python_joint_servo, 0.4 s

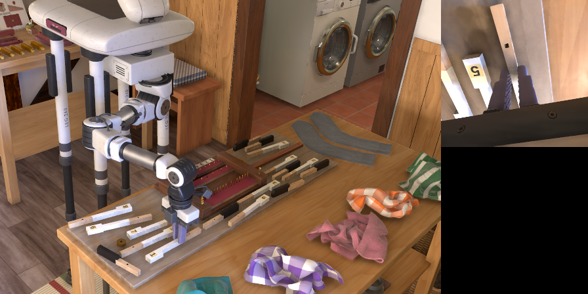R joints 73 97 -87 83 -83 93 -79, 737 -306 36, 0 0 -100, 100 -2 0, 11. Torso joints 577. Base. Camera 1625 -1131 1043, -58 64 -50, 71 70 7
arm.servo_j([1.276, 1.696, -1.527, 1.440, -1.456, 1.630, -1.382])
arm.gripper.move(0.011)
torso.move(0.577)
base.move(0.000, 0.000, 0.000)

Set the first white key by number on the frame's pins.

arm.servo_j([1.281, 1.757, -1.476, 1.478, -1.397, 1.681, -1.265])
arm.gripper.move(0.007)
